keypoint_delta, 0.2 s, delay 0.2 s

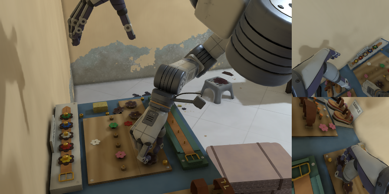R 7 539 634, -1 100 5, -60 3 -80, 10, tips 17 30 106, 18 64 106, 6 45 65, -10 42 58, -22 41 53. L -93 191 625, 0 100 0, 99 0 14, 96, tips 15 12 123, 21 -106 124, 4 -106 125, -13 -107 122, -28 -104 102. Base. Camera 546, -1 48 88, 100 1 0

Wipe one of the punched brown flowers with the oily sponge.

R494486487515494531492501501t498488501i499512501m500499506r500498503l500498503 L500500500 B500500500
